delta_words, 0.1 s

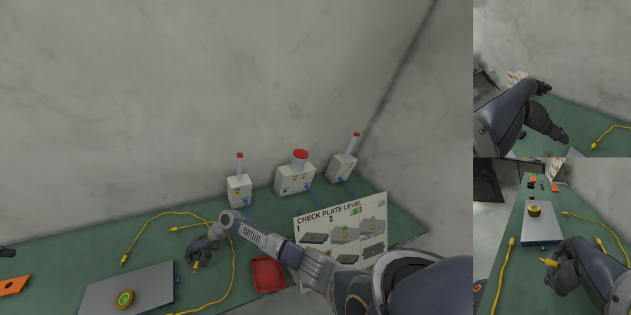R -152 725 260, -9 88 -47, -98 0 17, 2, tips 18 34 106, 18 57 108, 6 44 64, -10 41 57, -21 41 52. L -522 352 176, -2 87 49, 90 23 -37, 96, tips 15 12 123, 21 -106 124, 4 -106 125, -13 -107 122, -28 -104 102. Base. Camera 774, 0 61 80, 100 0 0

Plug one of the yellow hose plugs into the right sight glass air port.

R left 16 up 49 away 7 tipnear 2 cw 5 close 2t501508496i502489494m500501498r500500499l500501499 L right 0t500500500i500500500m500500500 B500500500
